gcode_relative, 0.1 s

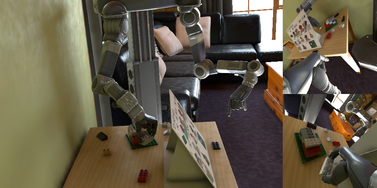R 424 -237 76, 0 0 -100, -45 89 0, 57, tips 15 10 125, 23 82 125, 6 83 125, -9 41 57, -21 40 52. L 379 292 65, 0 0 -100, -15 99 0, 71, tips 15 12 123, 15 -104 124, 6 -43 74, -10 -40 66, -21 -39 60. Base. Camera 1771 -788 777, -88 36 -32, 40 91 -8

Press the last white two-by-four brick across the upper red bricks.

T1 G91 G1 X-16.9 Y0.1 Z3.6 A-0.1 B0.1 C-7.2 S42.8
T1 M100 (ring) -0.9 0.8 -0.4
T2 G91 G1 X0.0 Y0.0 Z0.0 A0.0 B0.0 C0.0 S70.5
